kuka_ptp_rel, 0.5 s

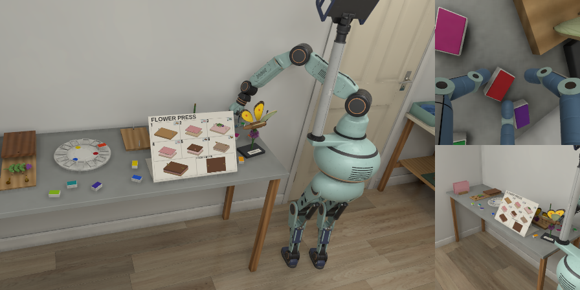R joints -54 56 84 36 26 -24, 295 568 30, -12 39 -91, 70 68 20, 50, tips 0 -33 147, 29 16 147, -29 17 146. Torso joints 309. Base. Camera -1566 1080 1113, 82 -21 -54, -17 -98 12

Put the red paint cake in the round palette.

PTP_REL {A1 0.07, A2 0.48, A3 -0.20, A4 0.37, A5 -0.19, A6 -0.47}
GRIP(31.3)
SET_thumb({thumb_x 0.0, thumb_y 12.2, thumb_z -0.1})
SET_index({index_x -11.3, index_y -6.2, index_z -0.1})
SET_middle({middle_x 10.4, middle_y -6.1, middle_z -0.1})
